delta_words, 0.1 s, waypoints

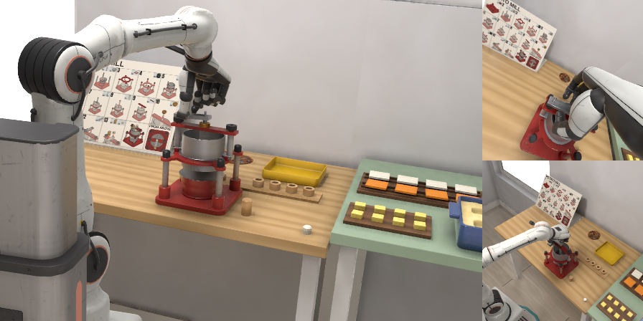R -101 379 1551, -12 99 11, 32 -6 95, 20, tips 24 37 154, 24 96 156, 9 62 103, -14 57 89, -31 56 81. Base. Camera 596, 2 30 95, 100 -8 0

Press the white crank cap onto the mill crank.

R up 1 tipaway 0 open 1t500500500i500500500m500500501r500500501l500500500 B500501500
